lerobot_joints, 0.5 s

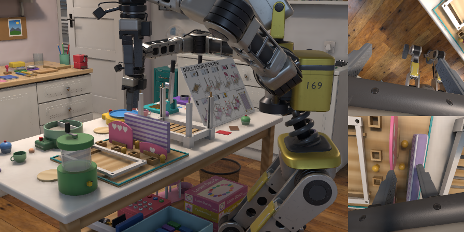R joints 94 37 -97 82 -93 84 61, 539 -204 164, 11 -5 -99, -27 -96 1, 35. L joints 140 48 -117 88 -59 103 -144, 427 283 400, 0 0 -100, 0 -100 0, 110. Torso joints 341. Base. Camera 199 1369 580, 11 -96 -27, -99 -11 0
{"right_j1.pos": 94.0, "right_j2.pos": 36.9, "right_j3.pos": -96.7, "right_j4.pos": 82.4, "right_j5.pos": -92.6, "right_j6.pos": 83.6, "right_j7.pos": 61.2, "right_grip.pos": 32, "left_j1.pos": 140.5, "left_j2.pos": 48.2, "left_j3.pos": -117.4, "left_j4.pos": 88.4, "left_j5.pos": -58.5, "left_j6.pos": 103.4, "left_j7.pos": -144.0, "left_grip.pos": 100, "t1.pos": 340.8, "forward.pos": 0.0, "left.pos": 0.0, "turn_left.pos": 0.0}

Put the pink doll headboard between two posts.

{"right_j1.pos": 89.2, "right_j2.pos": 26.7, "right_j3.pos": -97.5, "right_j4.pos": 63.6, "right_j5.pos": -95.3, "right_j6.pos": 79.6, "right_j7.pos": 71.3, "right_grip.pos": 32, "left_j1.pos": 140.4, "left_j2.pos": 48.2, "left_j3.pos": -117.4, "left_j4.pos": 88.4, "left_j5.pos": -58.5, "left_j6.pos": 103.4, "left_j7.pos": -144.0, "left_grip.pos": 100, "t1.pos": 340.9, "forward.pos": -0.1, "left.pos": 0.0, "turn_left.pos": 0.0}
